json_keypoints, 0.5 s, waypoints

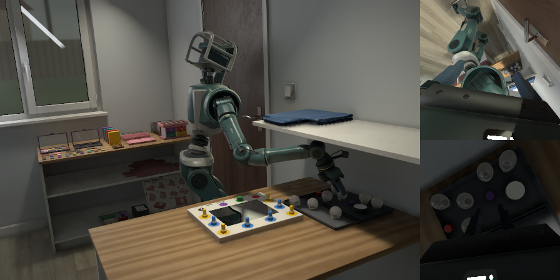R 439 -636 73, 49 1 -87, 4 -100 1, 34. L 102 362 418, 14 -57 -81, 84 -37 40, 110. Base. Camera -273 -1961 618, 14 97 -21, 99 -15 -6
{"right": {"points": [379.8, -637.8, 177.0, 437.8, -609.3, 72.4, 440.0, -663.6, 72.9]}, "left": {"points": [85.1, 429.8, 515.5, 156.2, 337.9, 443.8, 47.0, 385.8, 392.0]}, "base": [0.0, 0.0, 0.000]}

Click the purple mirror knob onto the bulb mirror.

{"right": {"points": [423.9, -638.0, 126.5, 482.0, -610.2, 21.6, 483.8, -664.5, 22.3]}, "left": {"points": [84.8, 429.8, 515.1, 155.9, 338.0, 443.5, 46.7, 385.8, 391.7]}}
